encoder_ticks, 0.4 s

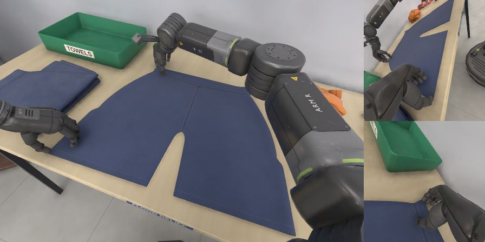R joints 99 29 -94 54 -111 55 -140, 748 -257 18, 0 0 -100, 99 -13 0, 46, tips 15 17 124, 21 77 125, 4 78 125, -12 78 122, -28 80 109. L joints 87 43 -76 93 107 -68 -46, 510 118 16, 0 0 -100, 1 100 0, 45, tips 15 -17 124, 21 -77 125, 4 -77 125, -12 -78 122, -28 -80 109. Torso joints 173. Base. Head -26 41. Camera 158 -37 448, 55 -33 -77, -43 -90 8
3177,2379,977,2660,783,2677,458,46,15,17,124,21,77,125,4,78,125,-12,78,122,-28,80,109,3039,2541,1178,3106,3260,1275,1521,45,15,-17,124,21,-77,125,4,-77,125,-12,-78,122,-28,-80,109,173,0,0,2048,1754,2517

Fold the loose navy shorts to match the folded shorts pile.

3176,2379,976,2658,784,2675,457,43,15,19,124,21,74,125,4,76,125,-12,75,122,-28,77,109,3035,2540,1177,3105,3257,1278,1520,43,15,-19,124,21,-74,125,3,-74,125,-12,-75,122,-28,-77,109,173,0,0,2048,1755,2517
